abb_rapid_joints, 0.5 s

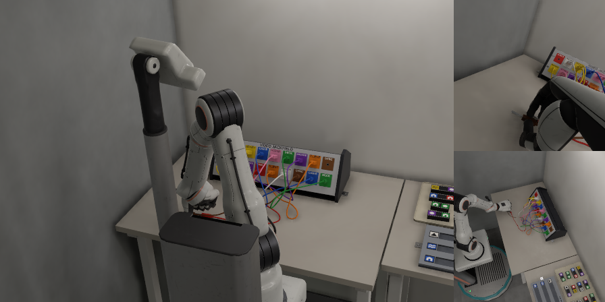R joints -51 14 138 -132 27 162, 429 377 24, 7 27 -96, 99 11 11, 0, tips 25 50 154, 26 78 157, 9 62 100, -14 58 90, -30 57 81. Torso joints 454. Base. Camera -960 -418 1178, 79 36 -50, 38 -92 -7
MoveAbsJ [-50.8,13.6,138.2,-131.7,27.2,161.7], vmax, fine, tool0;
g_MoveTo 0.0;
Set_thumb [24.6,49.8,154.2];
Set_index [26.4,77.8,156.7];
Set_middle [9.3,61.6,99.9];
Set_ring [-14.2,57.8,89.5];
Set_little [-30.2,56.8,80.6];
Set_torso [454.0];
Set_base [0.0,0.0,0.0];

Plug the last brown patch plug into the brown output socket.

MoveAbsJ [-51.0,0.5,138.4,-88.7,39.3,123.1], vmax, fine, tool0;
Set_thumb [25.6,57.6,151.8];
Set_index [27.7,70.3,153.4];
Set_middle [9.2,61.6,99.8];
Set_ring [-14.2,57.8,88.4];
Set_little [-30.1,56.7,80.1];
Set_base [-0.1,0.0,0.0];
